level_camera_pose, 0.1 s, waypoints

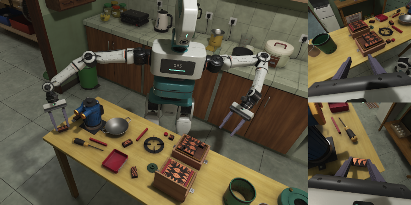R -506 1012 913, 30 82 -48, -85 0 -53, 59. L 484 896 839, -56 67 -48, -65 0 76, 66. Base. Camera 1056, 4 65 76, 100 -7 0
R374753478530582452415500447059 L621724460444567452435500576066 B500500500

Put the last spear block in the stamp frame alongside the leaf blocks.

R374744478531582451415500447049
